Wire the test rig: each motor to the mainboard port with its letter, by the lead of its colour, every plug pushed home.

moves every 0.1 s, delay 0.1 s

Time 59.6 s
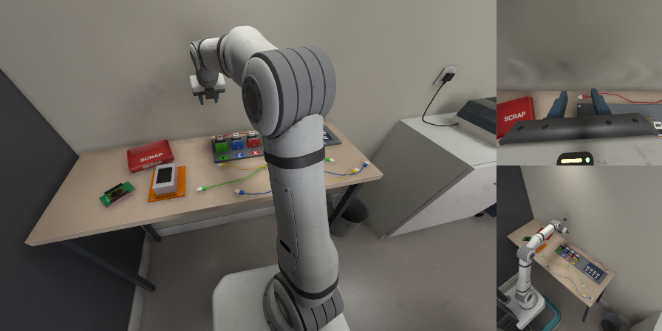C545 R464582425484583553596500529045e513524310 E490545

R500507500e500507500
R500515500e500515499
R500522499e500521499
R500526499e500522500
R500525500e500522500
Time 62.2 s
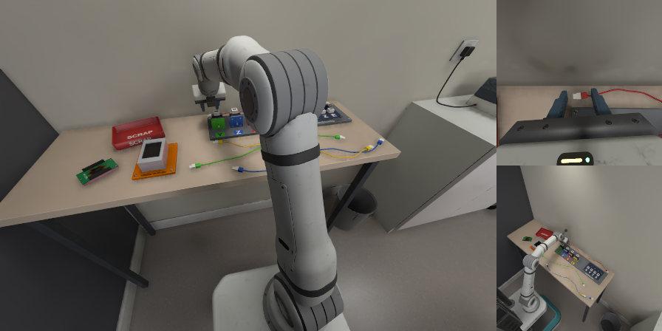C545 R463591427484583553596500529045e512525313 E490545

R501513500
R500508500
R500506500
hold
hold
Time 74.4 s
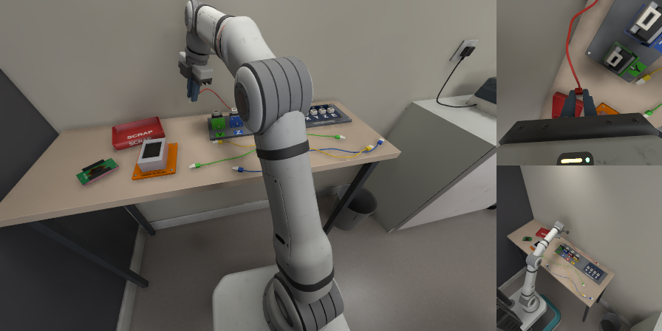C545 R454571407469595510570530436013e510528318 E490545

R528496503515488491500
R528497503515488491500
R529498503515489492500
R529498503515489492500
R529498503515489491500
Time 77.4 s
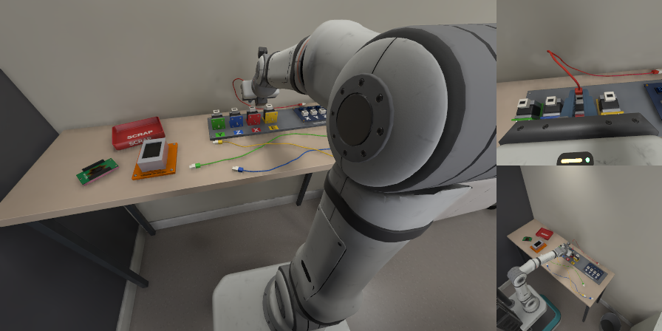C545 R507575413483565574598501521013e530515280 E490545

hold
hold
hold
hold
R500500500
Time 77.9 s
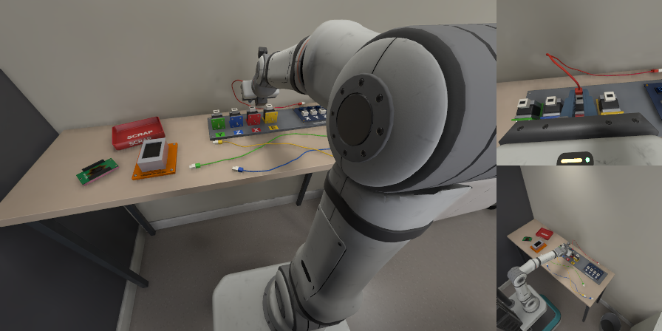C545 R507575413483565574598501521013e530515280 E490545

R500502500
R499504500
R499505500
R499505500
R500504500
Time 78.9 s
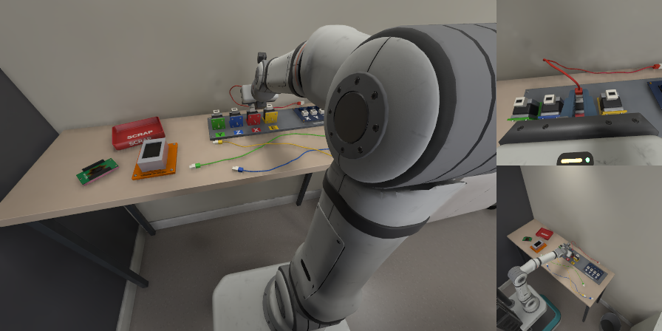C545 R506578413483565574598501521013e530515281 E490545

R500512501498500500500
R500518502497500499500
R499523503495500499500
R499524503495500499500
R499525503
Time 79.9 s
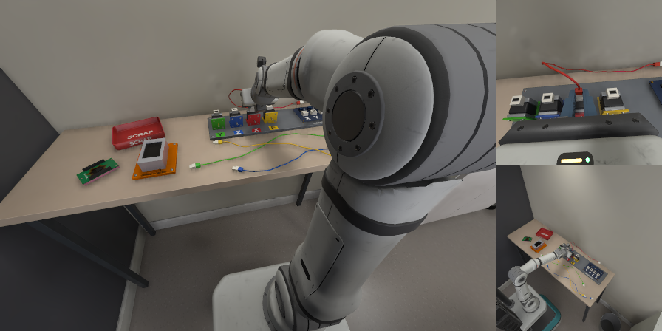C545 R506580413483564575598500521013e530515282 E490545

hold
hold
hold
hold
hold
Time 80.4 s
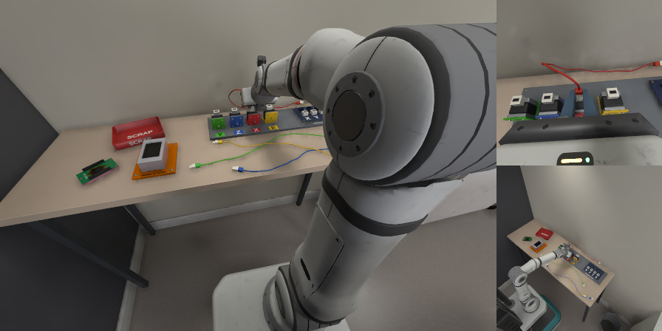C545 R506580413483565574598501521013e530515282 E490545

hold
hold
hold
hold
hold
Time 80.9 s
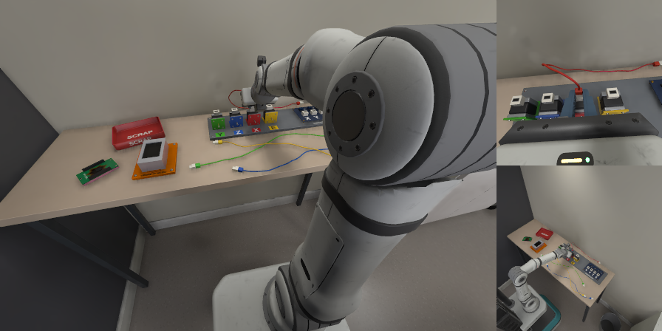C545 R506580413483565574598501521013e530515282 E490545

hold
hold
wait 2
R500501500500500500510
hold
hold
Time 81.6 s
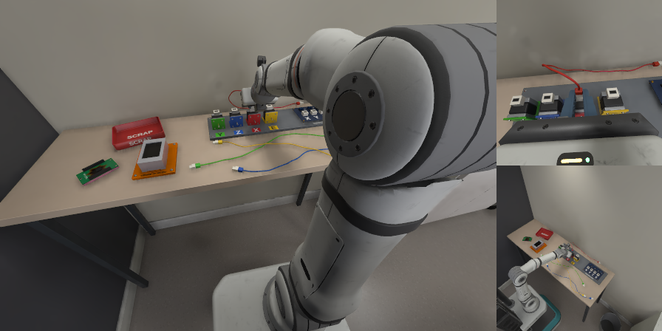C545 R506580413483565575598501521013e530515282 E490545

hold
R500498499
R501496495
R504492490
R513487487499500500500
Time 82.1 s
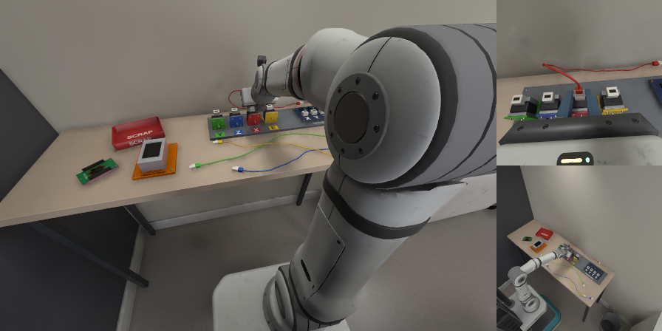C545 R507580412483565574598501521023e530515281 E490545

R524484489498500500500
R534488504496500499500
R540494520494500498522
R542501533492500498500
R541502535493500498500
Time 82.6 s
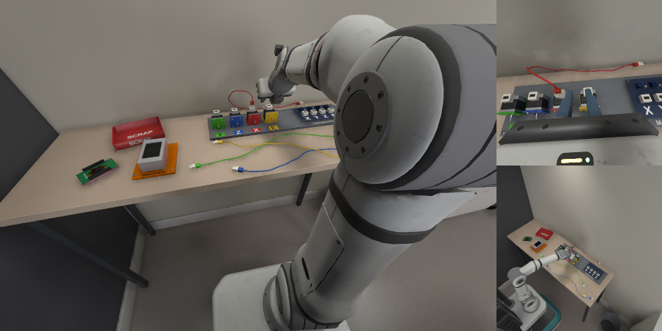C545 R521574413484570570598501522023e531515279 E490545

R540504536493500498500
R539504536493500498500
R539504536493500498500
R539504536493500498500
R539505536493500498500
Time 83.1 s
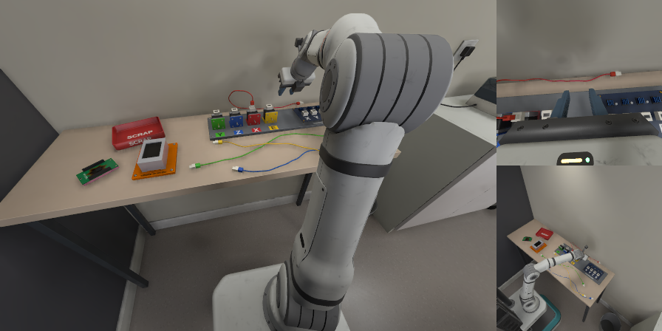C545 R541576431486579560598501522041e535519302 E490545

R538506536493500498500
R536508534493500498500
R533510531493500498500
R527512525494500498500
R520513519495500498500
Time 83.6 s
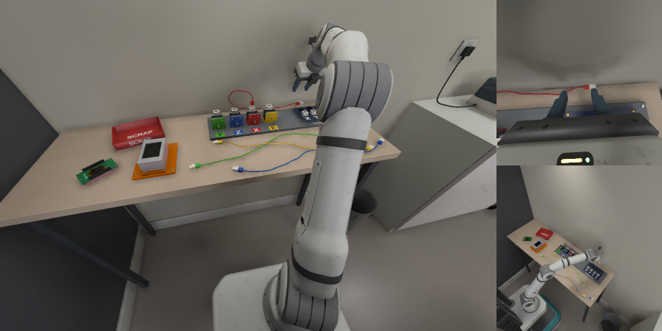C545 R560580448488586549597501522045e544532327 E490545

R512511511
R505509506
R502504501
hold
hold
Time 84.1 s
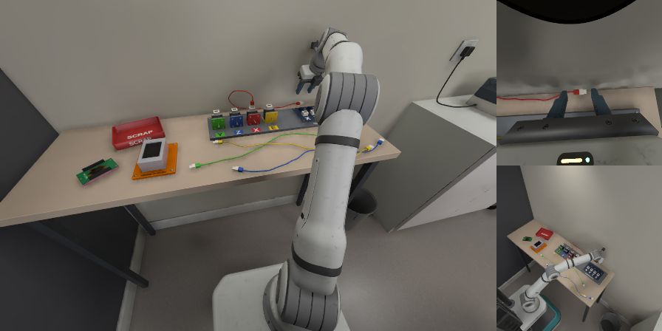C545 R564584452489588546597500522045e547539336 E490545

hold
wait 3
R499505501501500500500
R499511501503501500500
R500515501505501501500
R500517500505500501500
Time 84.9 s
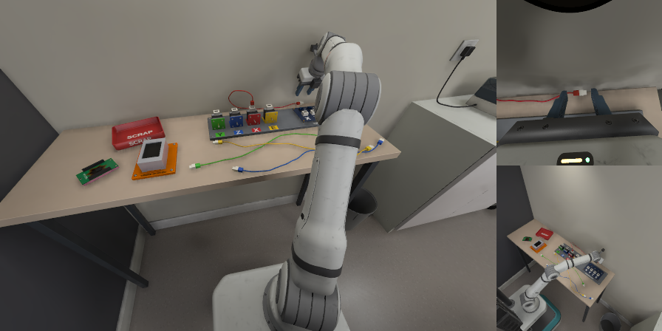C545 R564587453490587548598500522045e547538335 E490545

R501518501505500501500
R500518501504500500500
R500515500503500500500
R500512500
R500509500
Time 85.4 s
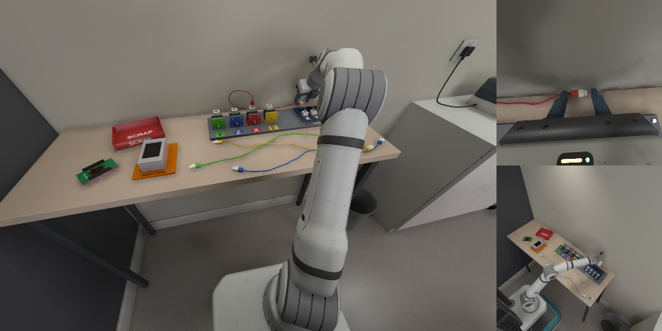C545 R564596453489583554598499522045e547536332 E490545

R500505500
R500502499
hold
R500500500
R500500500500500500460
R500500500500500500460
R500500500500500500460
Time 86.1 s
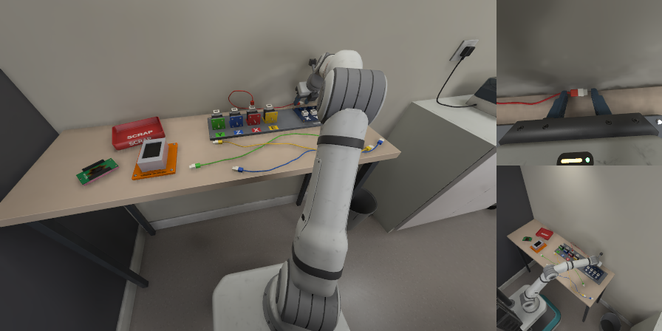C545 R564598453489583554598499522045e547536332 E490545

R500500500500500500460
hold
hold
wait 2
R500494499
R501487496500501500500
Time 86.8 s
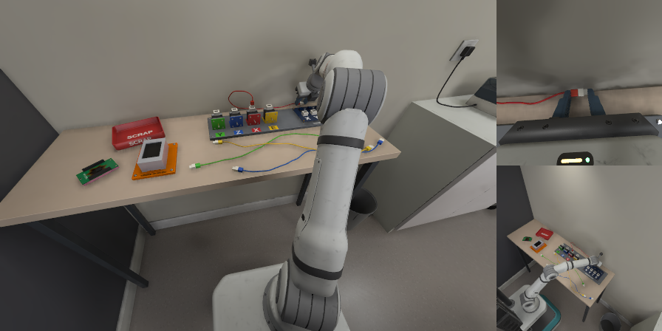C545 R564598453489583554598499522032e547536332 E490545

R501476488500506500500
R501471478500511500500
R500477464500516500500
R501488453500519500500
R501495447500521500500
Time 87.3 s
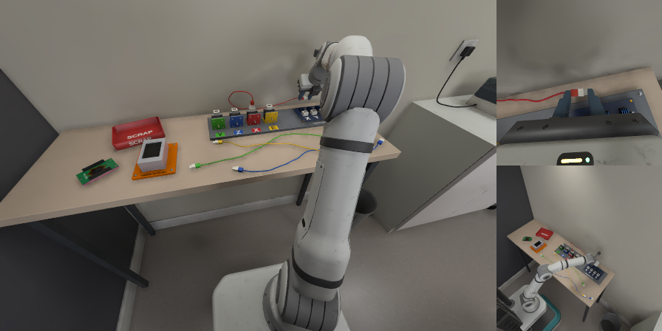C545 R564588442498583556600499505032e544529322 E490545

R501497446499521500500
R501499446499521500500
R502500446499521500500
R501500446500521500500
R501500446499521500500
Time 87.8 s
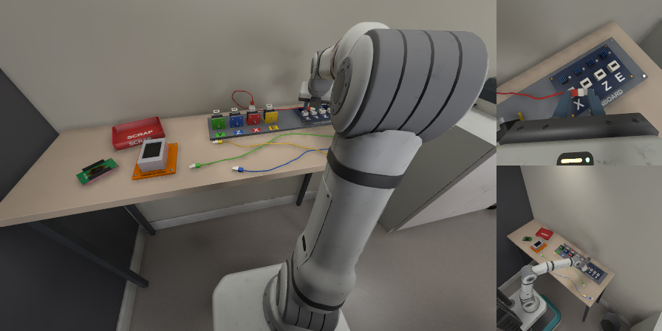C545 R565587415518583553595499469032e537518297 E490545

R502501446499521500500
R502503447499522501500
R501508452500522501500
R501513458499521500500
R501520472499516500500
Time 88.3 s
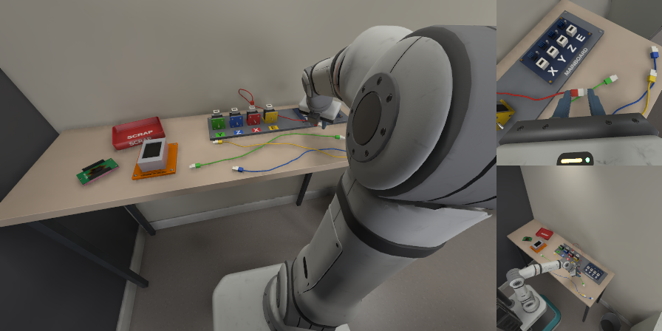C545 R565589389536583543577500437032e532515276 E490545

R501524486499511500500
R500521496500506500500
R499514499500503500500
hold
R500502500
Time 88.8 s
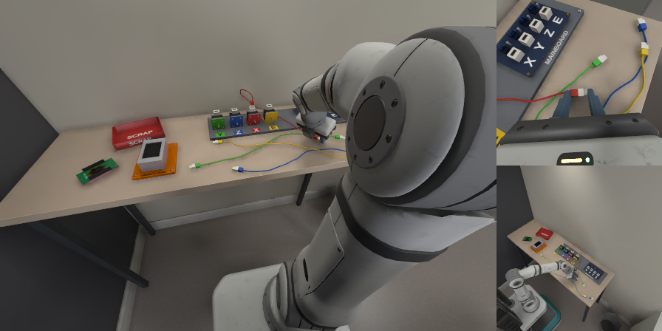C545 R565598383542583537567499426032e532515275 E490545

hold
hold
R500500501500500500513
hold
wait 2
R500498500
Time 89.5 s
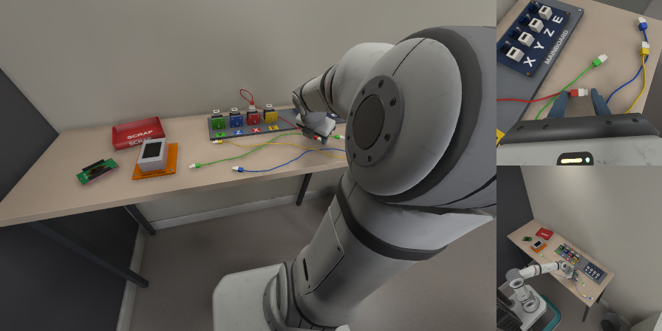C545 R565598383542583537567499426045e532515276 E490545

R500493500
R501487500
R500484500
R500484500
R500487500
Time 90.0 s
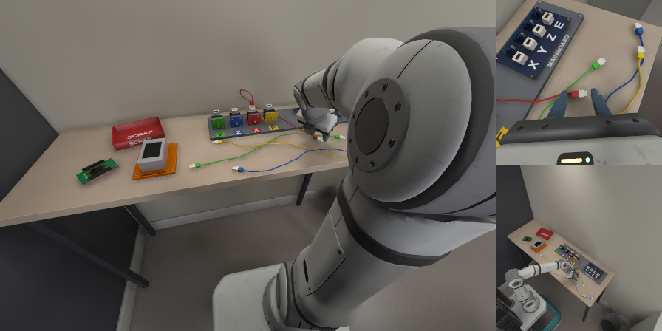C545 R565594383542583537567499426045e532515274 E490545

R500491500
hold
hold
hold
hold
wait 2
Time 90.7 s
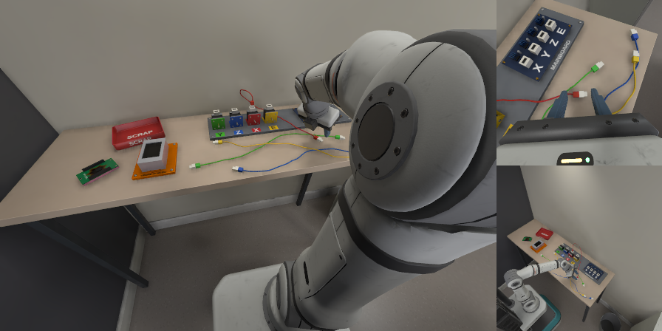C545 R565590383542583537567499426045e532515273 E490545

hold
R500499500500500500493
R500497500
R500496500
R501496500499499500500
R501496500497497500500
R500496500494495501500
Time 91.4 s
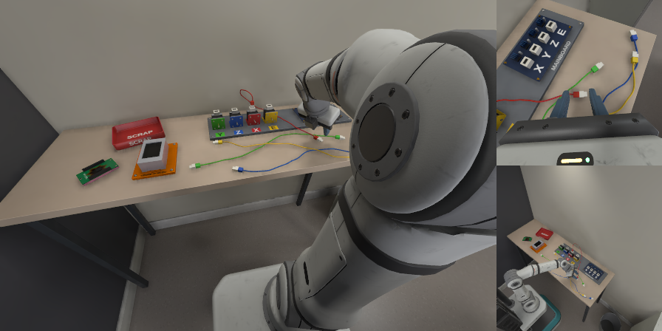C545 R565589383542583537567499426038e532515273 E490545

R500496500489492501500
R500496500486489501500
R500496500484488501500
R500496500484488501500
R500496501484488501500
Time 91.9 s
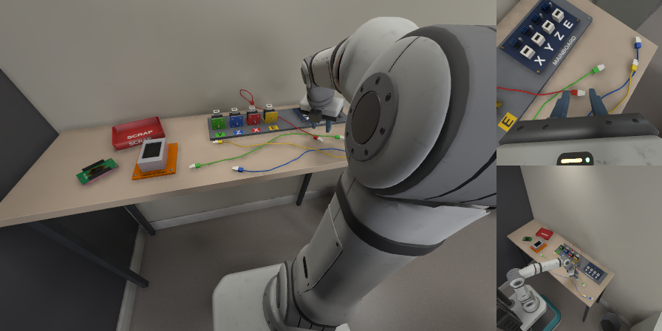C545 R565587383537589528577489437038e532515278 E490545

R500496500484488501500
R500496500484488500500
R500497500485487500500
R500497501485487501500
R500496500484488501500
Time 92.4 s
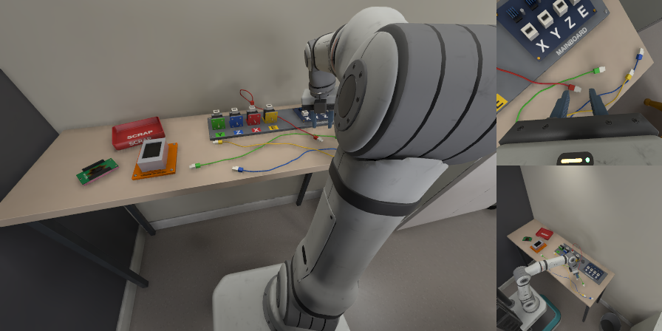C545 R565585383531595508589474462038e534516288 E490545

R500496500484488501500
R500496500484488501500
R501496500485488501500
R501497501484488500500
R500496500484488500500
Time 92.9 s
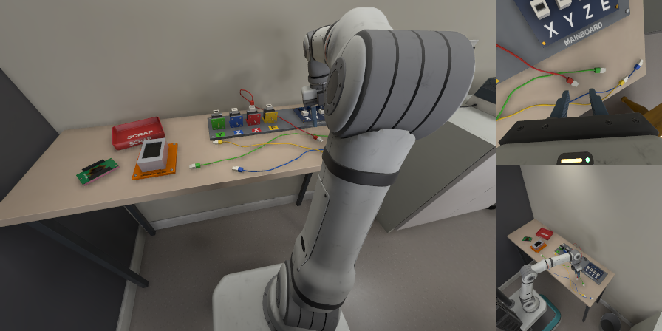C545 R565583383529595490594470487038e535518299 E490545

R500497500484488501500
R501499500485488501500
R501501500484488501500
R500503500484488500500
R500504500484488500500
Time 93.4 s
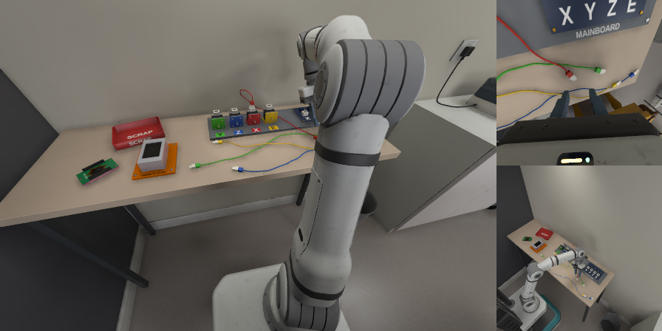C545 R566582384532589469594472519038e536522310 E490545

R500503500485488501500
R501504500484488501500
R501504500484488501500
R500504500484488501500
R500504500485487501500
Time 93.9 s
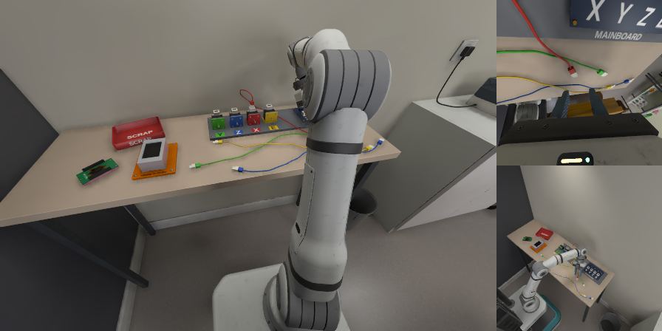C545 R566583384539580454589481542038e535527320 E490545

R500504500485488500500
R500504500486489500500
R500504500488490500500
R500504499492494501500
R500503499496497500500
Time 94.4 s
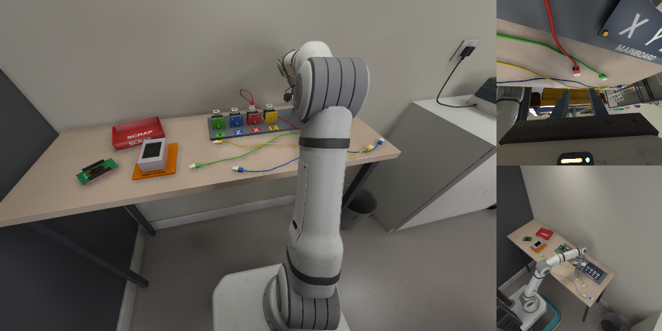C545 R566586384549566443577498564038e533530326 E490545

R501503500
R500504500500500500500
R500504500
R500503500
R500502500
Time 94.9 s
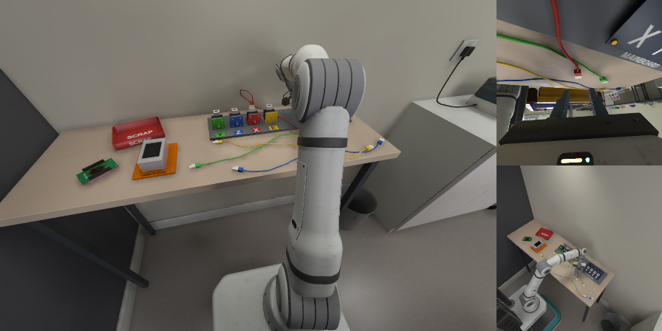C545 R566587384550564442575500566038e533531327 E490545

hold
hold
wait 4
R500505500500500500484
R500510500
R499515500
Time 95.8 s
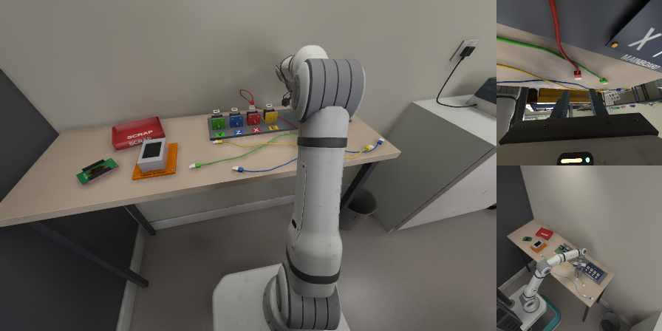C545 R566588384550564442575500566037e533531327 E490545

R499515500
R500515500
R500512500
R500509500
R500505500
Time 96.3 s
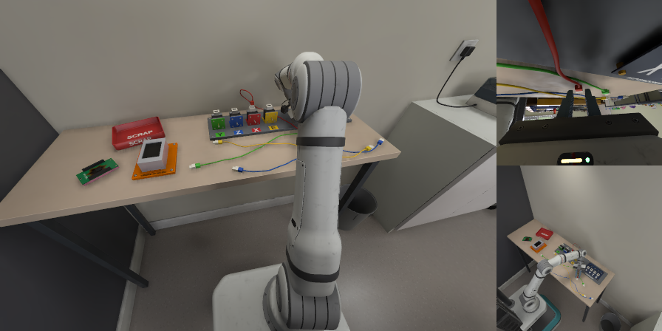C545 R566595384550564442575500566022e533532329 E490545

hold
R500501500500500500478
hold
hold
hold
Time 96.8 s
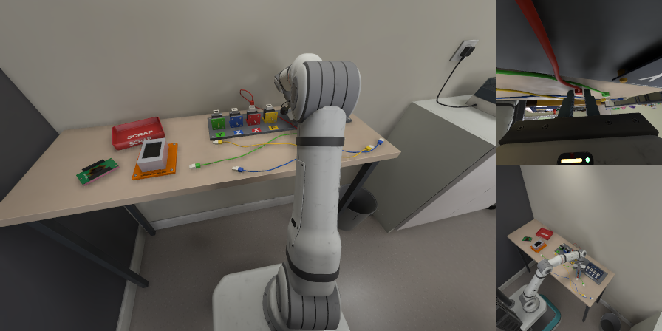C545 R566597384550564442575500566015e533533329 E490545

hold
R500501499
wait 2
R500496499
R500490499501500500500
R500483500504501502500
R500479500508502504500
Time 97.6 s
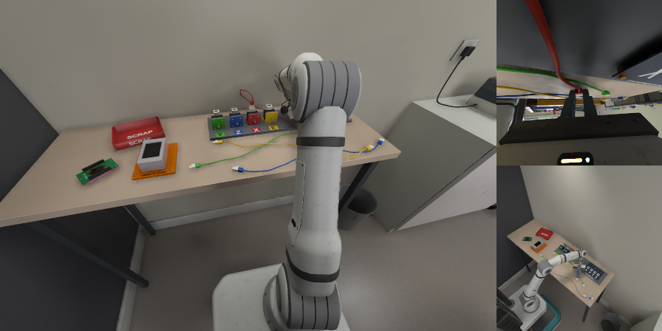C545 R566596384550564442575500566013e533532328 E490545

R501478501512503506500
R501478502515504507500
R500478505516505509500
R499479507517505509500
R499482511517505509500
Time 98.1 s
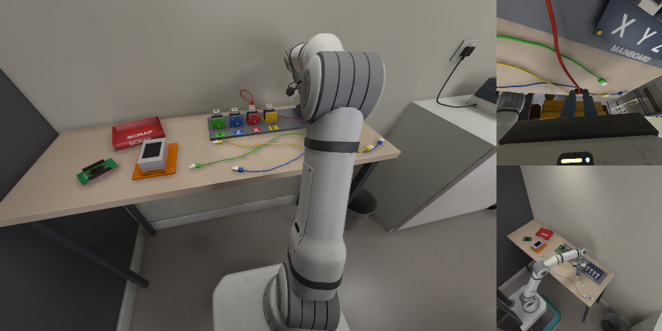C545 R566585385540580455579495561013e535527319 E490545

R498486514516504508500
R499490516516504509500
R498493517517504509500
R498494517517505509500
R497495517517505508500
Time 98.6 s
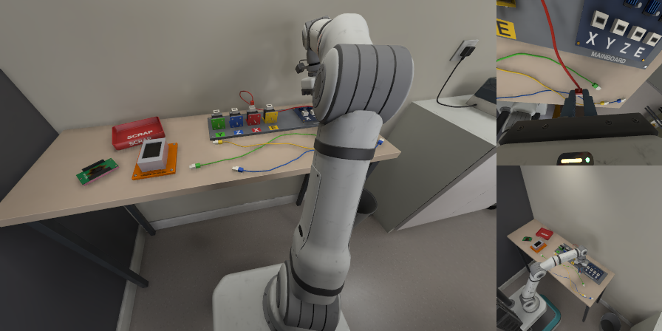C545 R565578392524595478585491552013e537524313 E490545

R498496517517505508500
R498496517517504509500
R498497517517504509500
R498498517517505509500
R498499516517505509500
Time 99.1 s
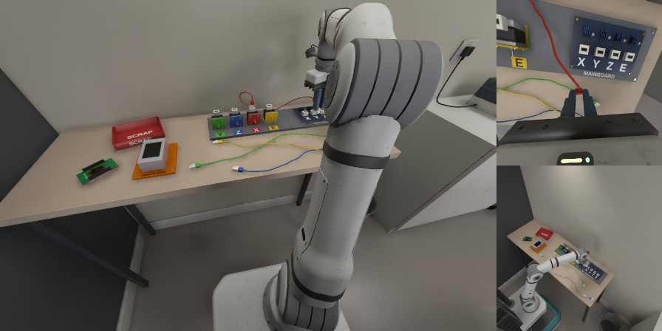C545 R564577400508599505590490542013e539521307 E490545

R498500517516504509500
R498500517516504509500
R498501517517505509500
R498502516517505509500
R498503516517505508500
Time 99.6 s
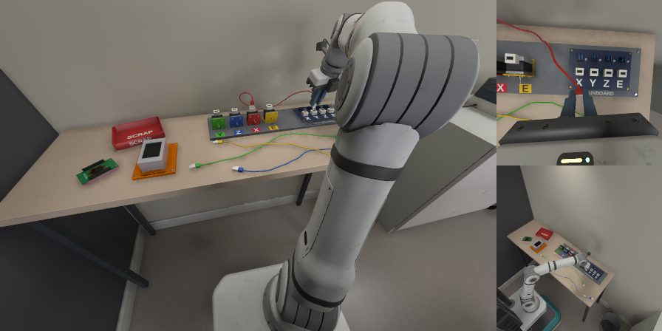C545 R563577409495594534595494532013e540519300 E490545

R498505515517504508500
R498507514516504508500
R499510513513504507500
R499512512509503505500
R498512509505502503500
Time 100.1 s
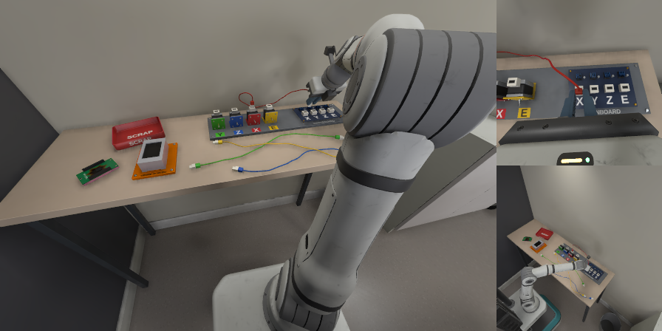C545 R562580417487580559597499523013e540518296 E490545

R498509506
R499505503501500500500
hold
hold
R500500500
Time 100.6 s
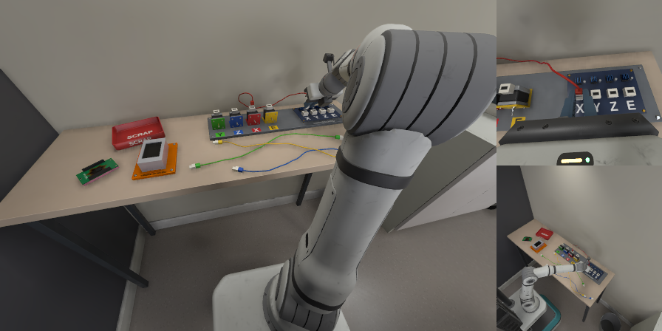C545 R561584419486577563598500522013e540518297 E490545

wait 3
R499501500
R499503500
R499505500
R499505500
R499504500
